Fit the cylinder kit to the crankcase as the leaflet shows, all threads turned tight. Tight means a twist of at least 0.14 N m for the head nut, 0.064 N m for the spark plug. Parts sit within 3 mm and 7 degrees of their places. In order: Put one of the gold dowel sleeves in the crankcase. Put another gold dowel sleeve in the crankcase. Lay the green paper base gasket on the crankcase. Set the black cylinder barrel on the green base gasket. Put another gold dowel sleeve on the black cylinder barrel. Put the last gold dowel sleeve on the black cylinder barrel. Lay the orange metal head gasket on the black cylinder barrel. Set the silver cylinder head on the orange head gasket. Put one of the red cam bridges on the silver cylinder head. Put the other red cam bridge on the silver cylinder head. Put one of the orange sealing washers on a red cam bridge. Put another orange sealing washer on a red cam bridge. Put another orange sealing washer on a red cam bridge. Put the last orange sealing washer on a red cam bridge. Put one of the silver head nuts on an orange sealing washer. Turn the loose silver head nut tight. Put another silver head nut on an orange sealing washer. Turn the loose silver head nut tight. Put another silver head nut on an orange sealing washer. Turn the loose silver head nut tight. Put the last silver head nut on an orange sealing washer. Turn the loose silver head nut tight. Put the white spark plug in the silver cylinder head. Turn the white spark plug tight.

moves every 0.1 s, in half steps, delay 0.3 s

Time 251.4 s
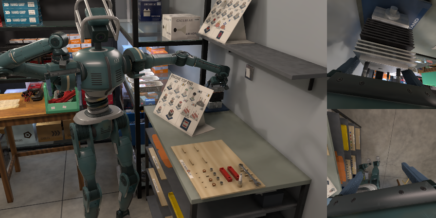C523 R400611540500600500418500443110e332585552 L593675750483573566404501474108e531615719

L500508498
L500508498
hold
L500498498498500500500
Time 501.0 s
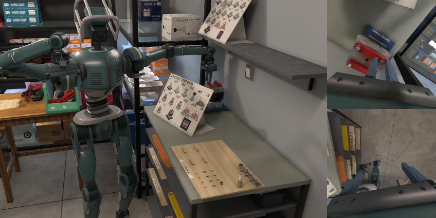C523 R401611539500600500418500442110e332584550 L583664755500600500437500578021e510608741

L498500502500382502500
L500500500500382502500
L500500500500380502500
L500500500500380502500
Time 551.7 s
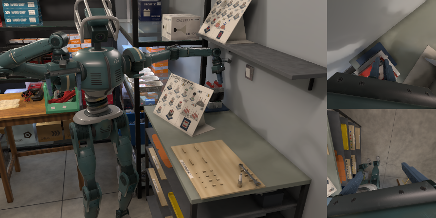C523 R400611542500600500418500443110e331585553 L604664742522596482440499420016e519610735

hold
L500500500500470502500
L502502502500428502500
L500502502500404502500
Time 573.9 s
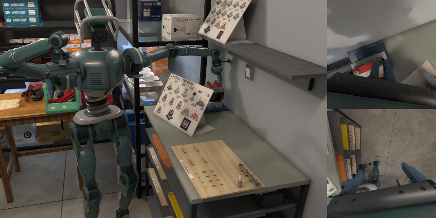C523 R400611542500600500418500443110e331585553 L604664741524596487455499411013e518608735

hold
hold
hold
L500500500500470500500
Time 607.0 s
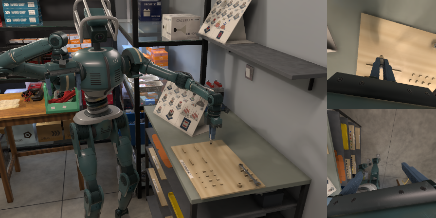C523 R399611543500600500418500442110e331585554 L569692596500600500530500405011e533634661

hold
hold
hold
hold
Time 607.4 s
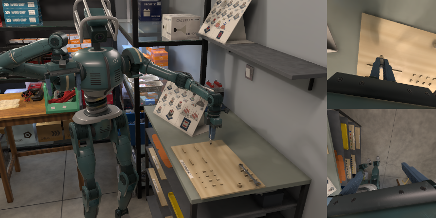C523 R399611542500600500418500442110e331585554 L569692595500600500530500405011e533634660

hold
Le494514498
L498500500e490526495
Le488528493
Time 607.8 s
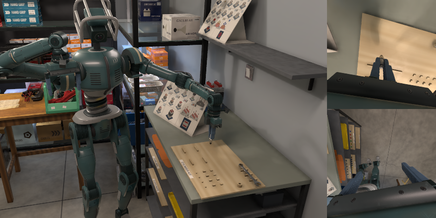C523 R399611542500600500418500442110e331585554 L569692595500600500530500405011e533634660

Le489526491
L498502500e487528491
Le487526491
Le487522489
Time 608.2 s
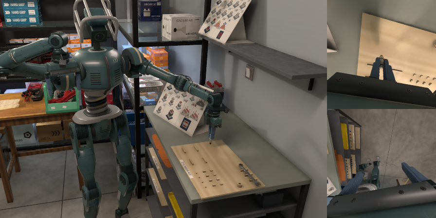C523 R399611542500600500418500442110e331585554 L569692595500600500530500405011e531639659

hold
hold
hold
L513492519500492502500
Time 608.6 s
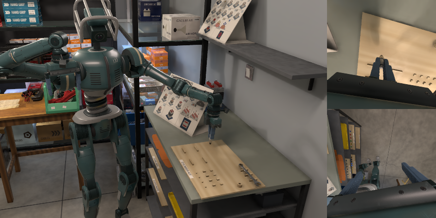C523 R399611542500600500418500442110e331585554 L569692595500600500530500405011e528644657

L529482544502480504500
L547472572502468506500
L558466588503458508500
L563462599505452508500
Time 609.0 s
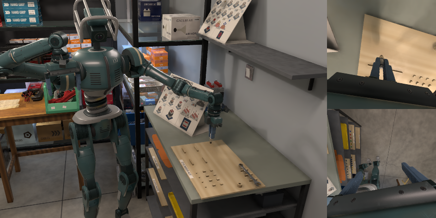C523 R399611542500600501418500442110e331585554 L572691600499600500537501407011e529643660

L565460603505450508500
L564460605506450506500
L560462607506450506500
L554464610506450504500
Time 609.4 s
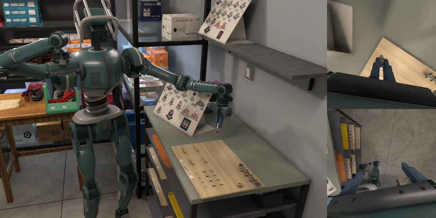C523 R399611542500600500418500442110e331585554 L585683621492600502566506425011e534638669

L546464616504448502500
L535466619504448500500
L527470622504448500500
L519474624502448498500
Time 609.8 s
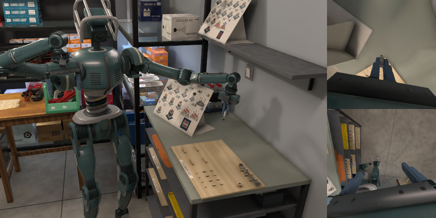C523 R399611542500600501418500442110e331585554 L596674645488599501589511455011e537632678

L511476627502446498500
L503480629502446496500e484486605
L497484626502446496500
L492488610500454496500e470464604
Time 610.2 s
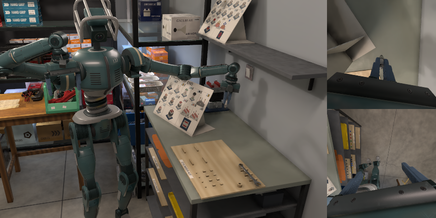C523 R399611542500600501418500442110e331585554 L600668672490599498599510494011e536630695

L491490592500462494500e469440596
L492490584500466494500e466406584
L493486590500460494500e465378564
L494480604502450494500e467386542
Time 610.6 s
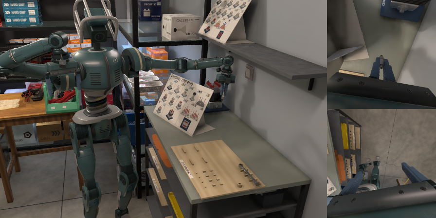C523 R399611543500600501418500442110e331585554 L599665695495600497596505527011e530622718

L499474616502442496500e474432526
L508472615504442500500
L504480607504458502500
L493490596504482502500
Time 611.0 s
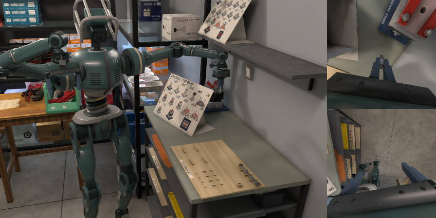C523 R399611542500600501418500442110e331585554 L597661716500600497581501559011e523601728

L484494587
L480496587
L480498577
L484500559502500500500
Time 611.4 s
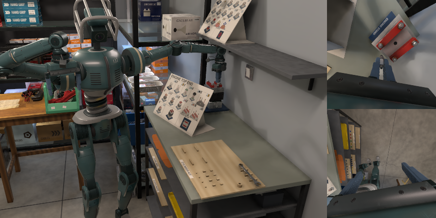C523 R399611542500600500418500442110e331585554 L596658738500600499568501573011e522600729

L489500535
L495500514
hold
hold
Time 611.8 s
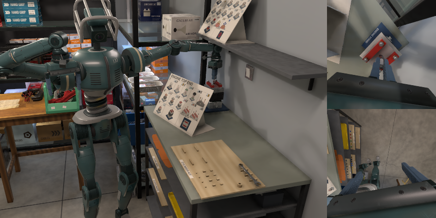C523 R399611543500600500418500442110e331585554 L593658751500600499568501573011e521600731

hold
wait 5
Le498508504
hold
L500500498e497518508
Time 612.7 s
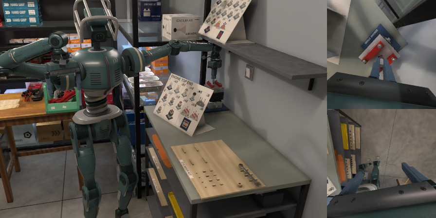C523 R399611543500600500418500442110e331585554 L592658751500600500568501573011e521600731

L500500498e497522508
Le498520506
L500500498
L500500498500502500500e502514502
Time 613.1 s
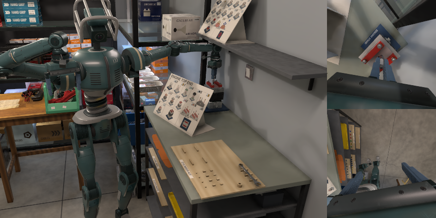C523 R399611543500600500418500442110e331585554 L592658751500600499568500573011e520603732

L500500498e502518502
L500498498e498520504
Le502516502
hold
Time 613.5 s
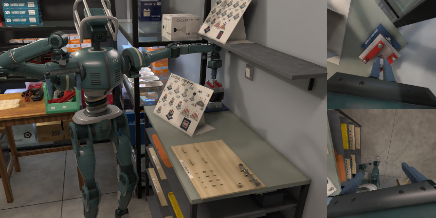C523 R399611542500600501418500442110e331585554 L592658751500600499568500573011e520607733

Le504514500
L500498498
Re500500500 Le502514496
L500498500
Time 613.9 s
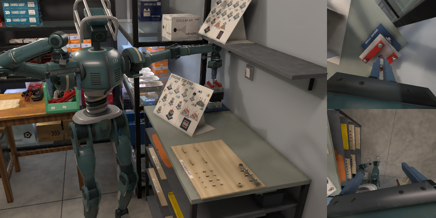C523 R399611542500600500418500442110e331585554 L592658751500600500568500573011e520610733

Re500500500 Le504514496
L500498502
Re500500500 Le504512496
L500498500
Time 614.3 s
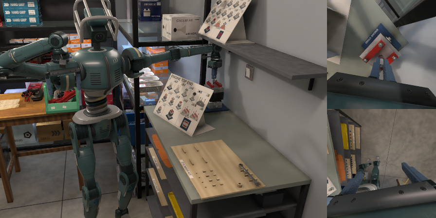C523 R399611543500600500418500442110e331585554 L592658751500600500568500573011e521612733

Re500500500 Le502512496
hold
Re500500500 L500498500e502512496
L500498502e505510492
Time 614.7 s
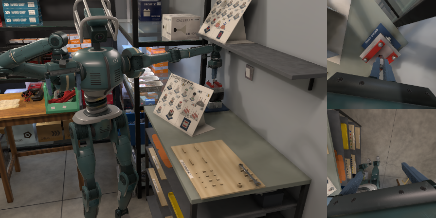C523 R399611543500600500418500442110e331585554 L592658751500600500568500573011e521615732

Le505510492
L500498500
Re500500498 Le502510496
L500498502
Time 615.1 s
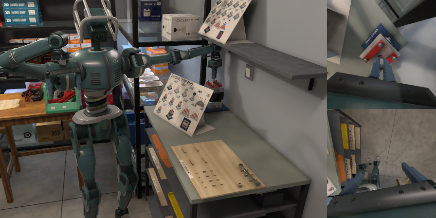C523 R399611543500600500418500442110e331585554 L592658751500600499568501573011e522617731

hold
hold
hold
hold
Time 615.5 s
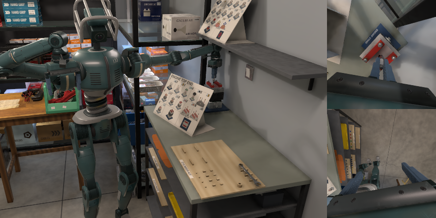C523 R399611543500600500418500442110e331585554 L592658751500600499568501573011e523618730

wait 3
L500500498
L500502496
L501504492500500498500
L503506490e498514502
L503506490e498512498
L503506492
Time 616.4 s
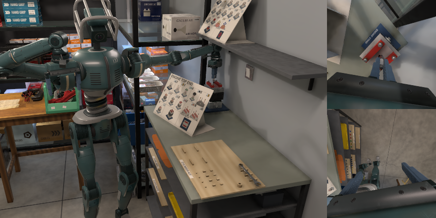C523 R399611543500600500418500442110e331585553 L593658751500600499568501573011e522618731

L502508494
L502510498
L500508500
L500506500
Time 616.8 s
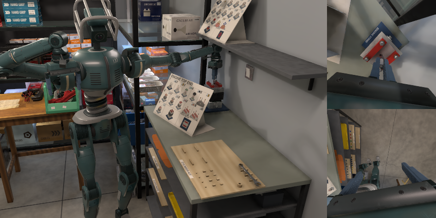C523 R399611543500600500418500442110e331585553 L593660749501600499568500573011e522620731

L500506498
L500508500
L500508500
L500510500
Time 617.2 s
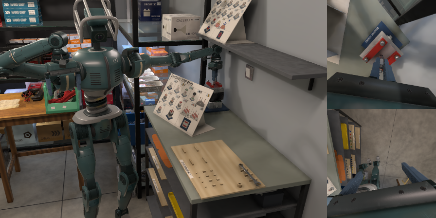C523 R399611543500600500418500442110e331585553 L593661748501600499568500573011e522621731

L500510500
L500508500
L500506500
L500506500500500500500
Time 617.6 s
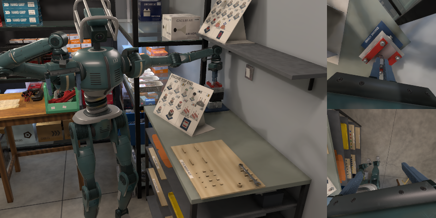C523 R399611543500600500418500442110e331585553 L593663748501600499568500573011e521621731

hold
hold
L500506500500546500490
L502506500502592498500
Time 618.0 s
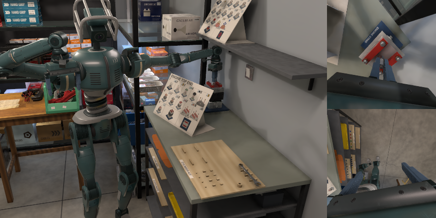C523 R399611542500600500418500442110e331585553 L593663748501600500568499573011e521622731

L502506500502610498500
L502506500502610498500
L502506500502610498500
L502506500502610496500e500508502
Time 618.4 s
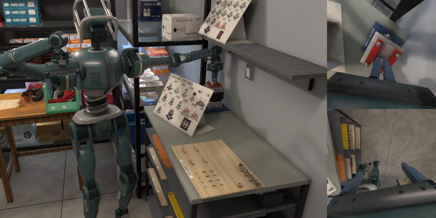C523 R399611543500600500418500442110e331585553 L593663748501600500592499538010e521621731

L502506498502612496500
L502506498502612496500
L502508498500612496500
L500508498498610498500
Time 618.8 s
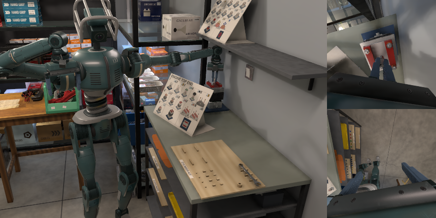C523 R399611542500600500418500442110e331585553 L593663748500600500592500460010e522620731

L500508498498610498500
L500508498500612498500
L500508498500612498500
L500508498498610498500
